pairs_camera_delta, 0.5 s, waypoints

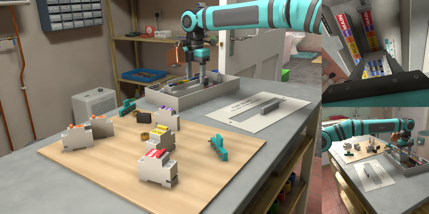R 139 -115 1156, 5 93 35, 64 24 -73, 61. Base. Camera 377, -6 -93 -35

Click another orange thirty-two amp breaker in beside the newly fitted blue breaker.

position x=-24 y=-28 z=-38 rotation rx=+0.2 ry=+6.3 rz=+2.3 | base forward=+0 left=+0 turn_left=+0.0
